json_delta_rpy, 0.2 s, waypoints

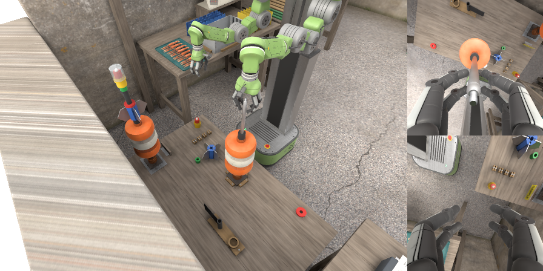R 511 -239 388, 0 -1 -100, 95 31 0, 54, tips 18 -35 146, 18 35 147, -18 34 147, -18 -35 146. L 669 289 559, 0 0 -100, 33 -94 0, 22, tips 18 19 146, 18 -19 146, -18 -19 146, -18 19 146. Base. Camera 1220 750 1235, -37 -52 -77, -78 63 -6

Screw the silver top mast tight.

{"right": {"position": {"x": 0.0, "y": -0.1, "z": 0.0}, "index": {"index_x": 0.0, "index_y": 0.4, "index_z": 0.0}, "middle": {"middle_x": 0.0, "middle_y": 0.3, "middle_z": 0.0}, "ring": {"ring_x": 0.0, "ring_y": -0.1, "ring_z": 0.4}}, "left": {"position": {"x": -0.4, "y": 0.2, "z": 0.2}, "rotation": {"roll": 0.0, "pitch": 0.1, "yaw": -0.5}, "grip": 0.11, "thumb": {"thumb_x": 0.0, "thumb_y": -4.0, "thumb_z": 0.0}, "index": {"index_x": 0.0, "index_y": 4.0, "index_z": 0.0}, "middle": {"middle_x": 0.0, "middle_y": 5.0, "middle_z": 0.0}, "ring": {"ring_x": 0.0, "ring_y": -4.0, "ring_z": 0.0}}, "base": {"forward": 0.2, "left": 0.2, "turn_left": 0.0}}
